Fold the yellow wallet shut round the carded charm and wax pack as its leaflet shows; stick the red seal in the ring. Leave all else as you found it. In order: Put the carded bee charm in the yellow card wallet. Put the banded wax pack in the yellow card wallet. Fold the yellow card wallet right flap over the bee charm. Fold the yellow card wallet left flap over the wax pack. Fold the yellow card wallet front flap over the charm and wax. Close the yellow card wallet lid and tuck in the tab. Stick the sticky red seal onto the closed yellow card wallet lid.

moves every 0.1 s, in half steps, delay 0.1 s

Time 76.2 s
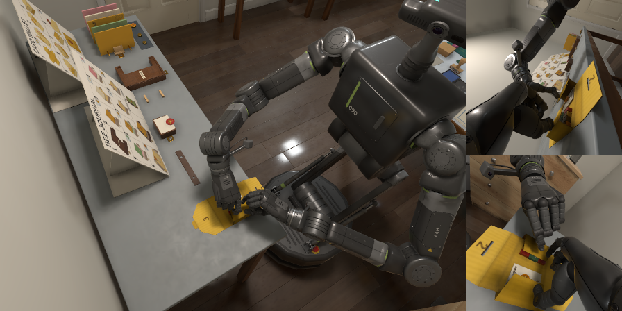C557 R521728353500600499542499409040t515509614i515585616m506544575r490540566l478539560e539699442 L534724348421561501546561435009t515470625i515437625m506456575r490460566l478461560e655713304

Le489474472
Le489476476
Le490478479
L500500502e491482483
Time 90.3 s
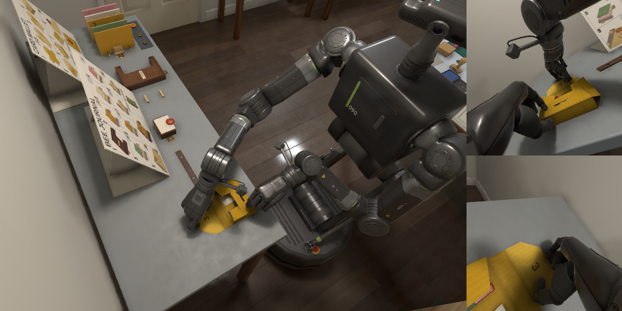C557 R499735342503600506446507416027t516519606i516578608m506544574r490540566l479539559e540698431 L540728352458588478568546557008t515470624i515437625m506456575r490460566l478461560e642729345

R513474506i501495499
R520470508
R527464513i501493498 Li500502500
R534460518i501491498
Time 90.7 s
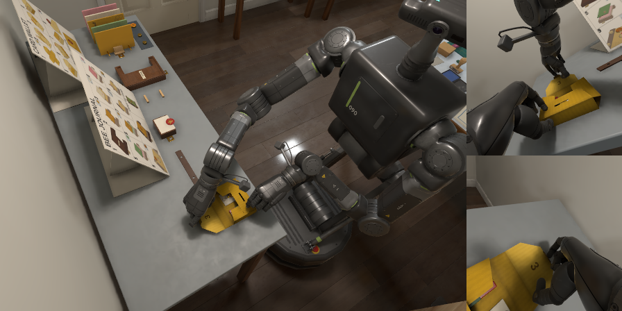C557 R501729344503600505445506416028t516519606i515580609m506544574r490540566l479539559e540697432 L540728352459588478568546557009t515471624i515438625m506456575r490460566l478461560e642729345

R539458521i502490498
R543464523i502489498 Li500501500
R543470524i501490498 Lt501495499
R544474526 Li500501500
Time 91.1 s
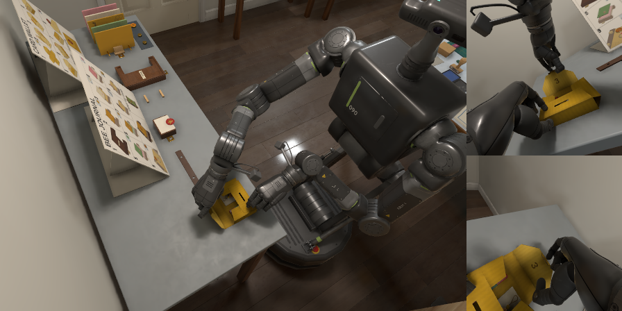C557 R508721347503600505446506416024t516519606i517572606m506544574r490540566l479539559e539697436 L540728352458588478568546557009t515470624i515437625m506456575r490460566l478461560e642729345

R544476528i500498500 Li500501500
R544480528i500500501 L498502498
R546486528i500502501 Li500501500
R548492530i499504501
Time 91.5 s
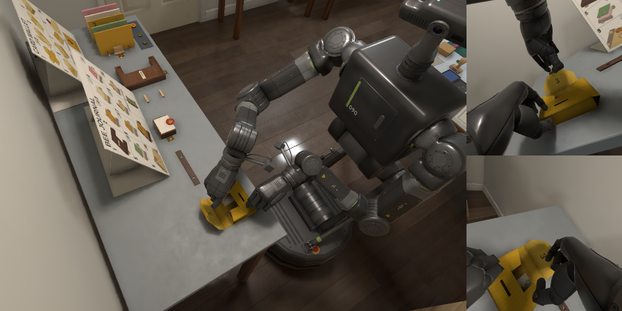C557 R517717353503600505446506416022t516519606i517569606m506544574r490540566l479539559e539700440 L540728352458588478568546557008t515469624i515436626m506456575r490460566l478461560e642729345

R551500531i499505501
R548510530
R544518526 Li500502499
R537526522 Lt501498500
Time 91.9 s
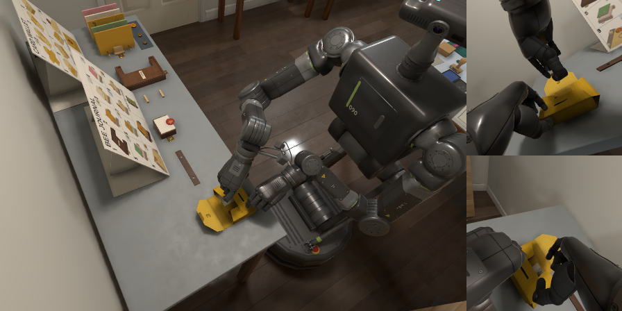C557 R526718359503600506446506416025t516519606i516574607m506544574r490540566l479539559e542703446 L540728352458588478568546557008t515468624i515436626m506456575r490460566l478461560e642729345

R530530517 Li500503499
R520528510
R514524508
R509518504 Lt501499500
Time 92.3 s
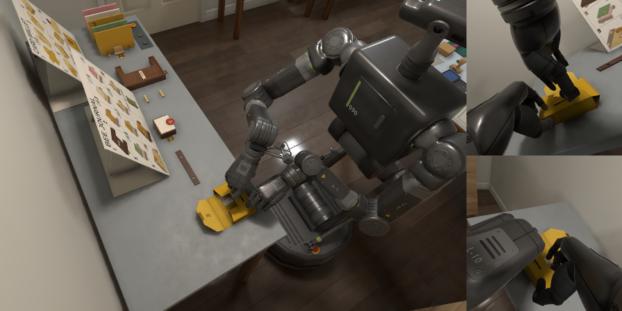C557 R531723362503600506446507416025t516519606i516574607m506544574r490540566l479539559e545707450 L540728352458588478568546557008t515469624i515436626m506456575r490460566l478461560e642729345

R504514501 Li500504499
R502508500
hold
Li500504499
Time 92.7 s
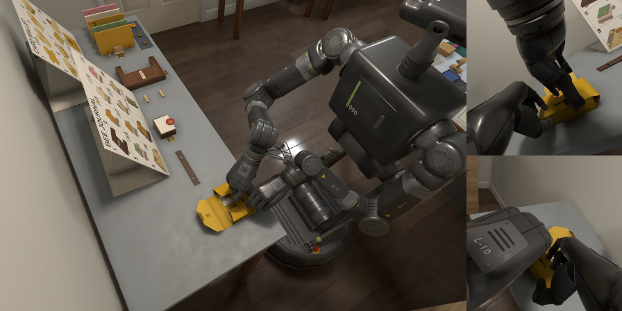C557 R532726363504600506446507416025t516519606i516574607m506544574r490540566l479539559e546709452 L540728352458588478568546557008t515469625i515436625m506456575r490460566l478461560e642729345

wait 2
Li500505499
Lt501499499
R500500498
hold
Lt501499500
R502498498
hold
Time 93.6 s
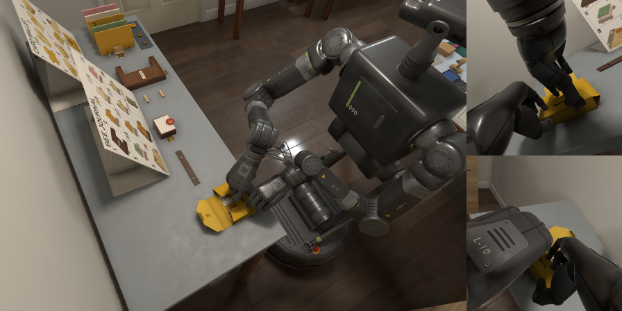C557 R532726362504600506446507416025t516519606i516574607m506544574r490540566l479539559e546709452 L540728352458588478568546557009t515470624i515436625m506456575r490460566l478461560e642729345

hold
R480460492507508495500t499496502i499505501
R456424480516516489500t499490509i499510509
R431418458519520484500t499488515i499515517e448424408
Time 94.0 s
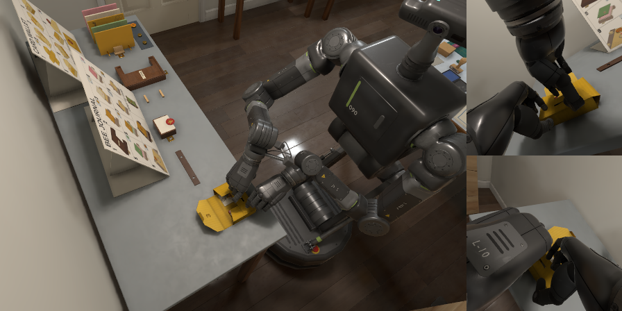C557 R530722362506599508443510418028t516517607i516577608m506544574r490540566l479539559e543705445 L540728352458588478568546557008t515470624i515436626m506456575r490460566l478461560e642729345

R420446444521518482500t498484515i500516515e445402413 Li501505499
R411466435521518482500t502488509e446384418
R408476434519518484500t501492504i500505502e458378418
R418502444516516487500e484408424 Lt500499500i500505499
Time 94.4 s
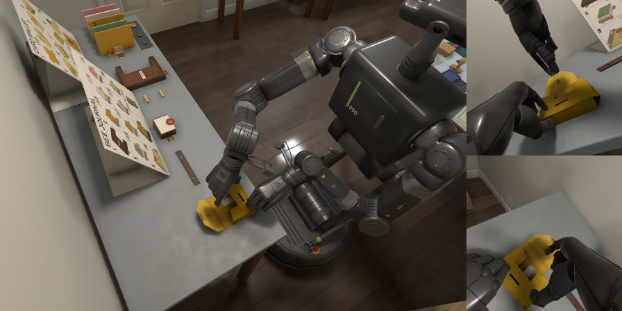C557 R517712352518596520437527427054t515500624i515595625m506544574r490540566l479539559e535689432 L540728352458588478568546557008t515470624i515437625m506456575r490460566l478461560e642729345

R435528455511512492500t500499500
R465550476t499500500
R493554493 Li500504499
R514542510 Lt500498500
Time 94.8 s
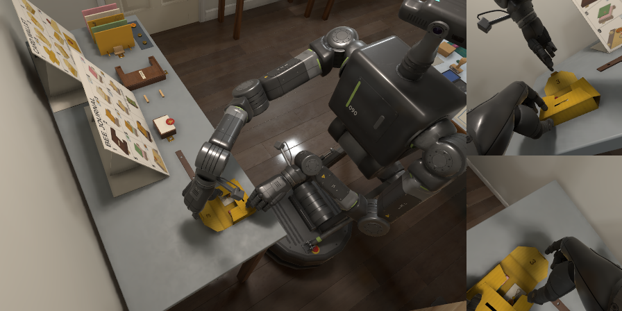C557 R504716343528592527434538436057t516498625i515597626m506544574r490540566l479539559e534676419 L540728352458588478568546557009t515470624i515437626m506456575r490460566l478461560e642729345

R523518516
R528502517
R528498519
R530496519
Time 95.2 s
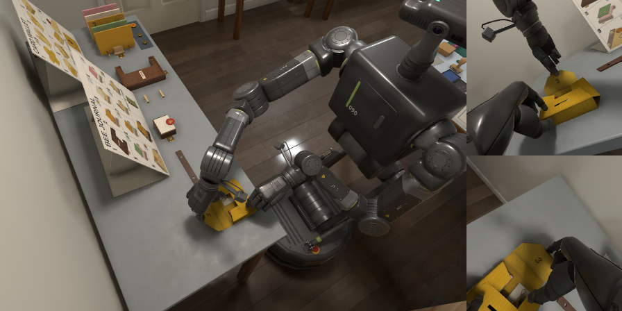C557 R507721346526593526433537435058t515498625i515597626m506544574r490540566l479539559e534682423 L540728352458588478568546557008t515470625i515437626m506456575r490460566l478461560e642729345

R528492519
R530486519498500502500i500499499
R532478518495500505500
R535476522491496508500
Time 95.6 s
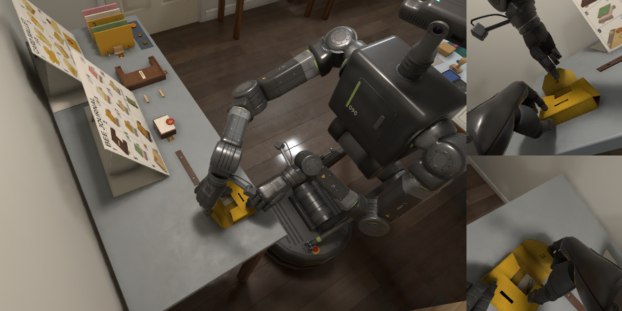C557 R513720349526593525433536435057t515498625i515596626m506544574r490540566l479539559e534685427 L540728352458588478568546557008t515470625i515437626m506456575r490460566l478461560e642729345

R535480526491492508500 Lt500498499
R538486528490490510500 Li500503498
R535492526491490508500e496516545
R524496518493494505500i501498501
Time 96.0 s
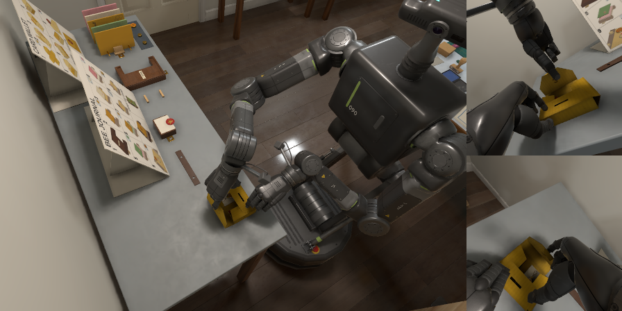C557 R519716354519596520434528430058t515498625i515597624m506544574r490540566l479539559e533689435 L540728352458588478568546557008t515470624i515437625m506456575r490460566l478461560e642729345

Li500504499
hold
hold
Ri500498501 Li500504500
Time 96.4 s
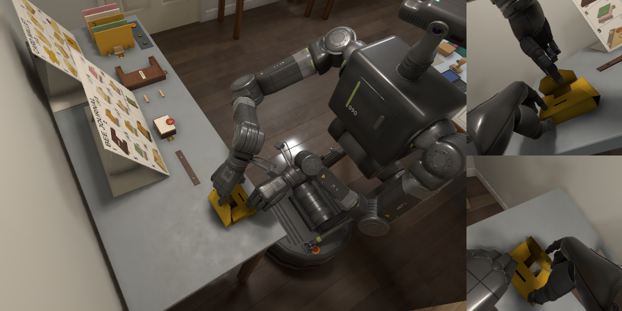C557 R522716356516597518435524428058t515498625i515597625m506544574r490540566l479539559e533690439 L540728352458588478568546557008t515470624i515436625m506456575r490460566l478461560e642730345

R498498500500492500500i500498501 Lt500498500
R490498502500476500500
R484500503498464502500
R480500504498460502500i500498500
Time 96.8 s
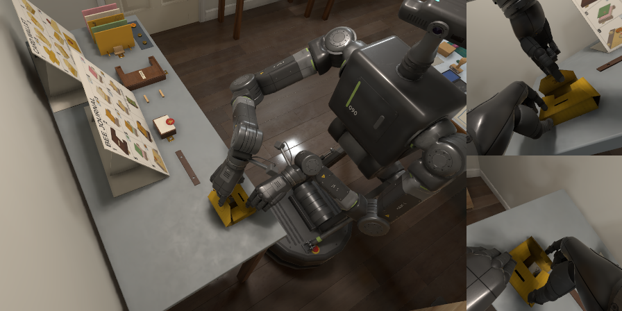C557 R521716356514597519442524422057t515498625i515596626m506544574r490540566l479539559e532689441 L540728352458588478568546557008t515470624i515437626m506456575r490460566l478461560e642730345

R480500504496460501500
R480500502496460499500
R482500499494460499500
R479500498494460499500i499500500
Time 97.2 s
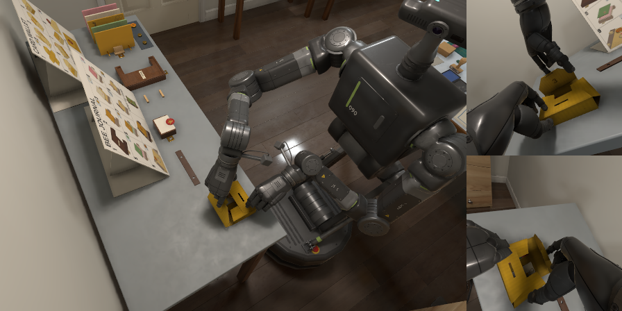C557 R517716357508598520466522408057t515498625i515595626m506544574r490540566l479539559e531688443 L540728352458588478568546557008t515470624i515437626m506456575r490460566l478461560e642730345

R479500498494460499500
R481502495494462499500
R481502495496464499500i501500500 Lt500499500
R480502493496462499500
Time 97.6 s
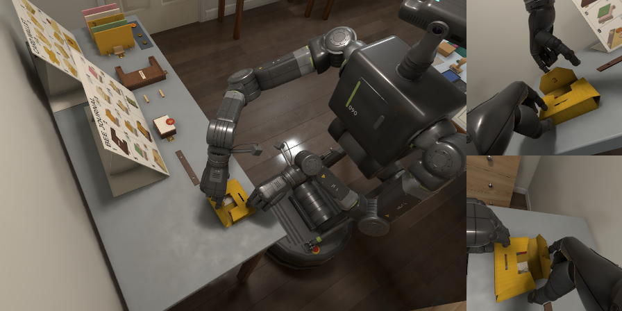C557 R513717356504598518489518402057t515498625i514596625m506544574r490540566l479539559e530687443 L540728352458588478568546557008t515470624i515437626m506456575r490460566l478461560e642730345

R482504493495464497500
R484506493495466497500
R484506493495468497500
R484506491495468497500
